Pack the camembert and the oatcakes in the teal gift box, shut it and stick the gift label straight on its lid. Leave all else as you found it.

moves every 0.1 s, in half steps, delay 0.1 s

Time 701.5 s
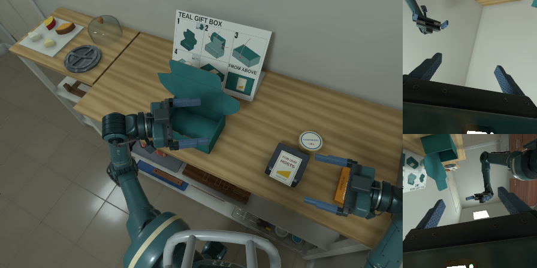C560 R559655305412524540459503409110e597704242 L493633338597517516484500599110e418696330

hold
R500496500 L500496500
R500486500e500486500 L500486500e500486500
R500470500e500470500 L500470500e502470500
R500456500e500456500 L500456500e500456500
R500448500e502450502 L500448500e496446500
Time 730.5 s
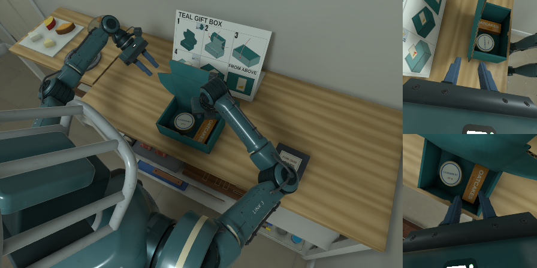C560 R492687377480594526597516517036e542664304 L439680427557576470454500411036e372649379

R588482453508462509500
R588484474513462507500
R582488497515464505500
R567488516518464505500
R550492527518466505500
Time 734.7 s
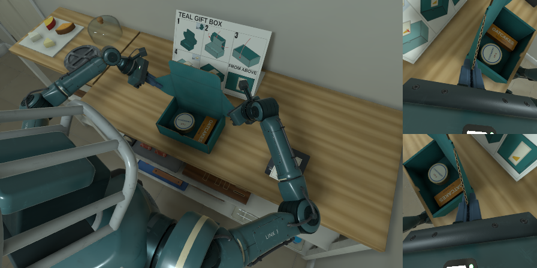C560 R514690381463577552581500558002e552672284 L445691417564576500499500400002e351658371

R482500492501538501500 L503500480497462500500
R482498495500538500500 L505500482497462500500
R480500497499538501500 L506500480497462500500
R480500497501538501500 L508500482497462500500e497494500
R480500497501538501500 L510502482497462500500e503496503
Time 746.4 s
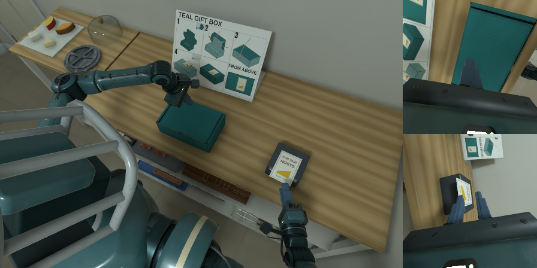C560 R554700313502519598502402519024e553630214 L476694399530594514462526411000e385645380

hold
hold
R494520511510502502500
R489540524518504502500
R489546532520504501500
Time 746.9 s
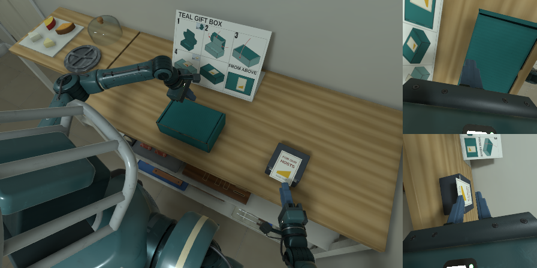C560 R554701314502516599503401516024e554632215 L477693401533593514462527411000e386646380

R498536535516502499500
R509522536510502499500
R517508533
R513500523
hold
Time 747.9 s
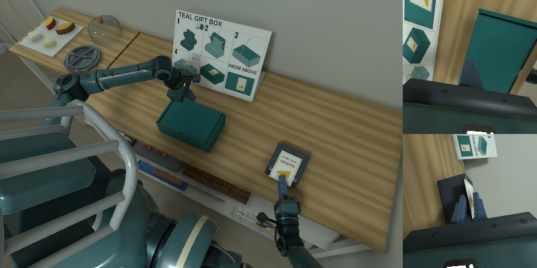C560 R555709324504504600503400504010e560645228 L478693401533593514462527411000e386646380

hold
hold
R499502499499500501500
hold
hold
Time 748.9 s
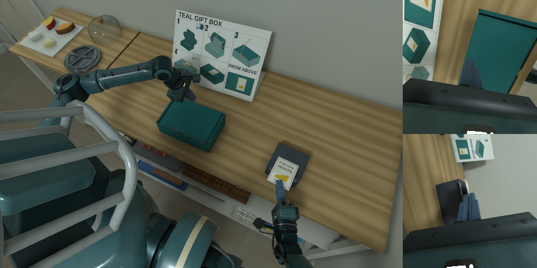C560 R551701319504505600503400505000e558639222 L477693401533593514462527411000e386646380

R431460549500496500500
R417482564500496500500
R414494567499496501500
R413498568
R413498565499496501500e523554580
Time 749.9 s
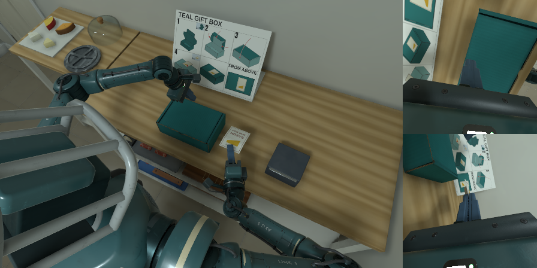C560 R510693350499507600504400507000e563656248 L478693401533593514462527411000e386646380

R414498567499496501500e474550610
R414498567499496501500e466542609
R414498567e459538608
R413500565497498500500e450536602
R415504564497496500500e443532594
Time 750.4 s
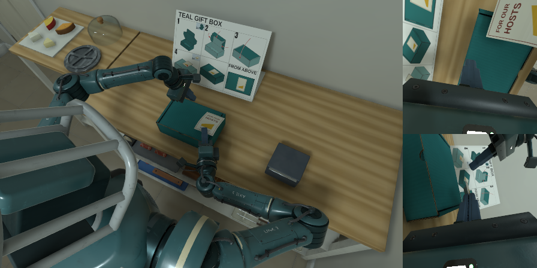C560 R488693368497508600505400508000e556669277 L478693401533593514462527411000e386646380

R415508561e437530587 Le499494499
R418512556e433528577
R445510532
R480504511
hold
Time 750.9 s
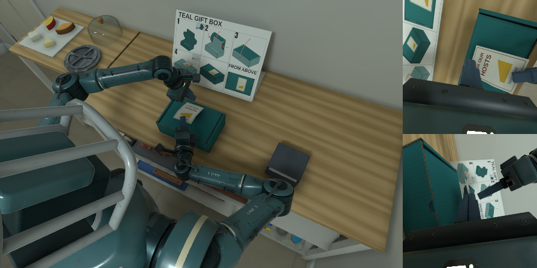C560 R469695381496509599505401510000e541676298 L477693401533593514462527411000e386645380

hold
hold
hold
R504518504500504500500 L505518506
R505536509500506500500 L511536512
R501546504500506500500 L508550509
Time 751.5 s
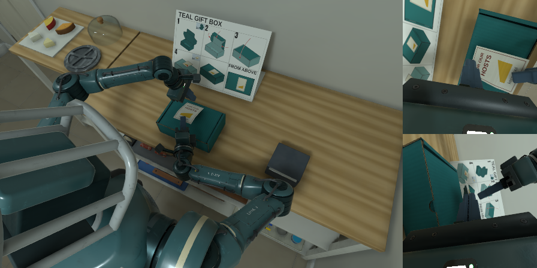C560 R470696381496509600505401509000e540677298 L478694402533593514462527411000e386645380

R499540496 L504550502
R496528493 L500546500
R499518496 L500540500
L501528501
R500504500500500500510 L500520500
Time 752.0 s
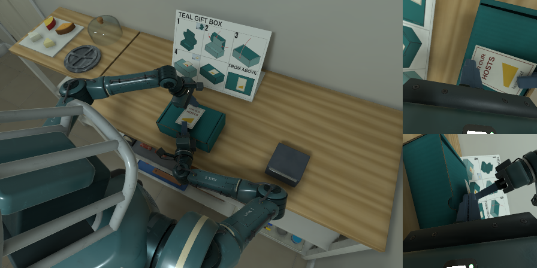C560 R470704381499509600505401509000e537682297 L479706403533593514462527411000e388651379

R500500500500500500508
hold
hold
hold
L500504500
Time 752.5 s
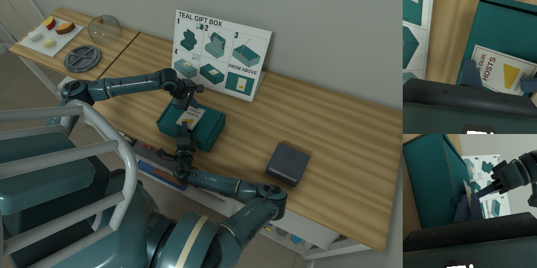C560 R470705381499509600505401509006e537682296 L479708403533593514462527411000e388653379

hold
hold
R492496486500500500506
R483492470e499502499
R469492444e493512496
R464494432500500500522e489522491
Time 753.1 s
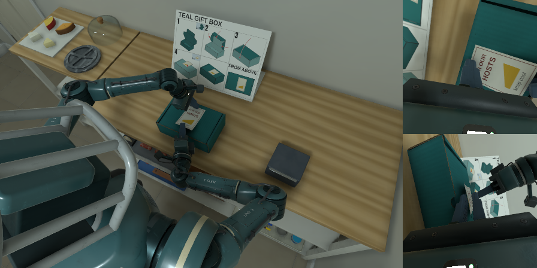C560 R468704377499509600505401509012e537683296 L479708403533593514462527411000e388653379

R473508451e488522490
R491520484 L499504499
R504522510 L491506484496502501500
R509512519 L480506464491502503500
R509502516 L471508445489504505500
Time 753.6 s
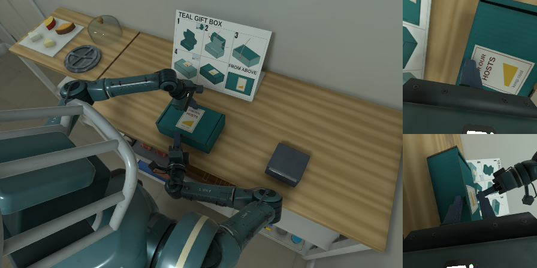C560 R463707370499509600505401509034e535686294 L478708401533593513462526411000e387653379

L467510435487504507500e473498501
L465510431486504508500
L465510428484504509500
L465510431486504508500
L469510438487504507500
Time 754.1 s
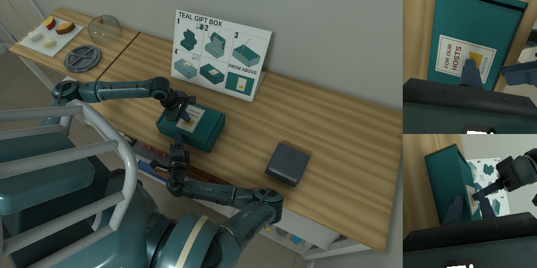C560 R464707371499509600505401509034e535686294 L470709385528596502458514410000e380653379

L480510461491502505500
L492508483
hold
hold
R498476489 L494476497
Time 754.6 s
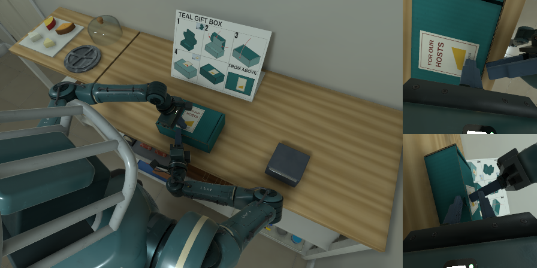C560 R464707371499509600505401509034e535686294 L467709379526596498457510410000e378653379

R498450472501500501530 L487444498497500503540
R519434450e534478484 L473412506500500500540
R544432436500500500500e556464466 L453406506500500500540e456450500
R560428430e565456450 L443400510500500500540
R556432434e560458444 L443406510500500500540
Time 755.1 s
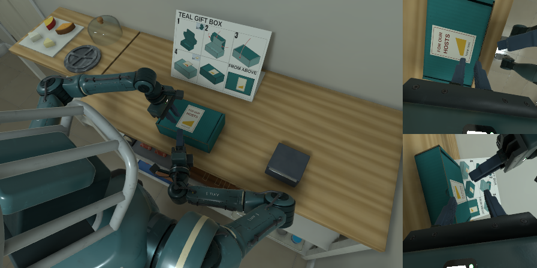C560 R470693360499509600505401509061e542682291 L460692380526597497457509410023e372646379

R535458459e536472463 L464442506500502500536
R513484485 L486478502
R503500500 L499500501499500501500
hold
hold
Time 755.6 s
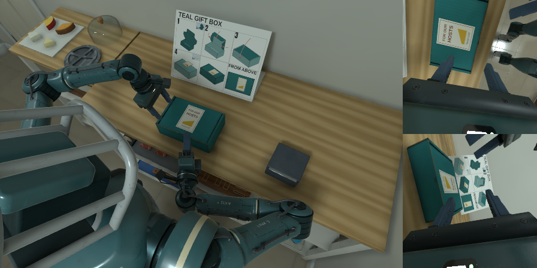C560 R476685353499509600505401509064e550676283 L454681381526597497457509410064e365640378

hold
hold
hold
hold
hold
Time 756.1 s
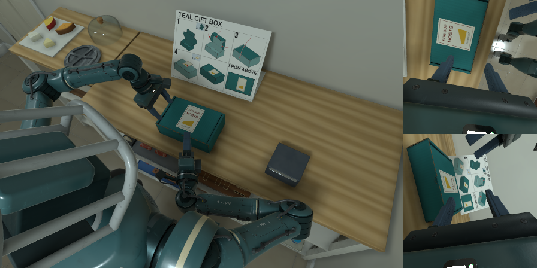C560 R476686353499509600505401509064e550676283 L454681381526597497457509410064e366640378

hold
hold
hold
hold
hold
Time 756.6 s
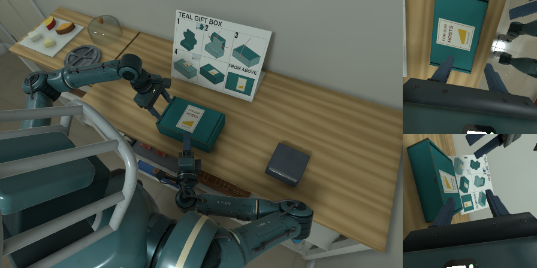C560 R476686353499509600505401509064e550676283 L454681381526597497457509410064e366640378

done
